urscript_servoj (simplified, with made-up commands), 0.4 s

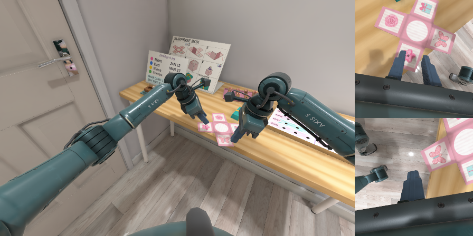R joints 63 37 -54 100 -102 99 -26, 474 -146 78, 2 22 -97, 99 -17 -2, 0. L joints 62 6 -49 64 -113 77 -37, 591 -47 64, 14 -57 -81, -98 -20 -3, 32. Torso joints 275. Base. Camera 114 10 453, 76 9 -64, 12 -99 0
right: servoj([1.0929, 0.6545, -0.9497, 1.7480, -1.7830, 1.7356, -0.4513])
right: rq_move(255)
left: servoj([1.0907, 0.1103, -0.8478, 1.1170, -1.9702, 1.3512, -0.6539])
left: rq_move(182)
set_torso([0.275])
set_base([0.000, 0.000, 0.0000])

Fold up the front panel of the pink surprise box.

right: servoj([1.1096, 0.6276, -0.9880, 1.7241, -1.8092, 1.7646, -0.4705])
right: rq_move(254)
left: servoj([1.0908, 0.1097, -0.8480, 1.1158, -1.9719, 1.3479, -0.6533])
